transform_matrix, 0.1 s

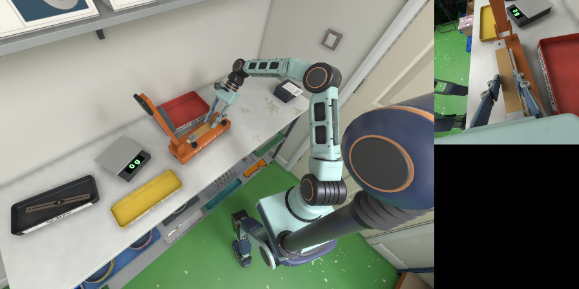R 520 229 139, -29 58 -76, 89 45 0, 35. Base. Camera -80 453 873, 52 -23 -82, -32 -94 6
matrix: -0.347 0.892 -0.289 0.520 0.680 0.452 0.578 0.229 0.646 0.004 -0.763 0.139; gripper: 0.035
base: 0.000 0.000 0.000

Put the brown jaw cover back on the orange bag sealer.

matrix: -0.347 0.892 -0.289 0.529 0.680 0.452 0.578 0.233 0.646 0.004 -0.763 0.138; gripper: 0.028
